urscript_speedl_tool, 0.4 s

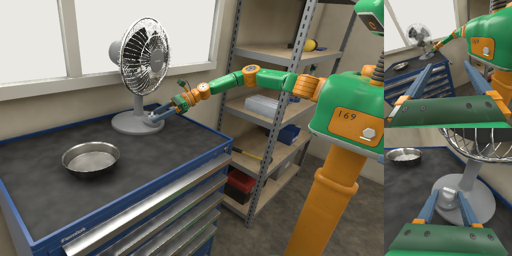R -113 382 840, -83 43 -35, -39 0 92, 47. L 452 232 414, -48 7 87, 87 10 47, 80. Camera 538, 4 44 90, 99 -10 0

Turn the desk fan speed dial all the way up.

speedl(in_tool([0.001, -0.001, 0.000, 0.11, 0.00, -0.05]), a=5) # right
rq_move(105) # right
speedl(in_tool([0.000, 0.000, 0.000, 0.00, 0.00, 0.00]), a=5) # left
rq_move(0) # left
